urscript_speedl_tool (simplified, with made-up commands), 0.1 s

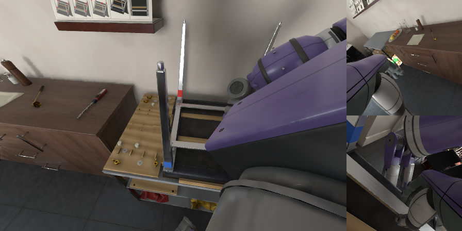R 189 404 225, -17 98 3, -14 0 -99, 20, tips 15 29 124, 24 64 125, 6 64 125, -10 42 56. L -518 -57 -178, 0 100 0, 77 0 -64, 96, tips 15 12 123, 21 -106 124, 4 -106 125, -13 -107 122. Base. Head -50 45. Camera 523, 0 71 71, 100 0 0

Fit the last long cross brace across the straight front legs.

right: speedl(in_tool([0.002, 0.010, 0.007, -0.01, -0.11, 0.00]), a=5)
right: rq_move(241)
right: set_thumb([0.000, 0.000, 0.000])
right: set_index([0.000, 0.000, 0.000])
right: set_middle([0.000, 0.000, 0.000])
right: set_ring([0.000, 0.000, 0.000])
left: speedl(in_tool([0.000, 0.000, 0.000, 0.00, 0.00, 0.00]), a=5)
left: rq_move(0)
left: set_thumb([0.000, 0.000, 0.000])
left: set_index([0.000, 0.000, 0.000])
left: set_middle([0.000, 0.000, 0.000])
left: set_ring([0.000, 0.000, 0.000])
set_base([0.000, 0.000, 0.00])
set_head([0.00, 0.00])
